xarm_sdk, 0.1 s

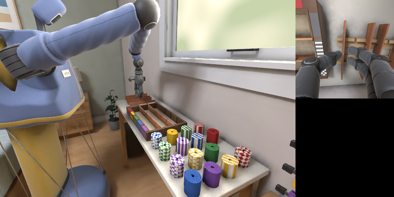R 588 163 101, -1 7 -100, -20 98 7, 13, tips 0 -18 177, 15 17 178, -15 17 178. Base. Camera 530 -929 434, 11 94 -31, 99 -12 -3
arm.set_servo_cartesian([588.3, 162.5, 101.5, 176.2, 0.1, -168.5])
arm.set_gripper_position(70)
arm.move_thumb(0.0, -18.3, 176.7)
arm.move_index(15.2, 17.0, 177.8)
arm.move_middle(-15.2, 16.7, 177.8)
base.move(0.0, 0.0, 0.0)

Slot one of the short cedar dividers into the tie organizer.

arm.set_servo_cartesian([591.1, 162.7, 97.1, 176.1, 0.1, -168.5])
arm.move_thumb(0.0, -18.2, 176.7)
arm.move_index(15.2, 16.4, 177.7)
arm.move_middle(-15.2, 16.4, 177.7)
